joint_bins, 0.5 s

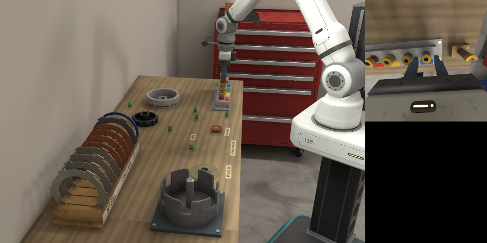R joints 98 32 105 0 43 -41, -16 -521 68, 0 0 -100, -85 -53 0, 38. Torso joints 502. Base. Camera 1360 407 666, -69 -58 -44, -64 76 0

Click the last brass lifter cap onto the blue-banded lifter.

130 103 118 128 163 127 87 128 128 128 128
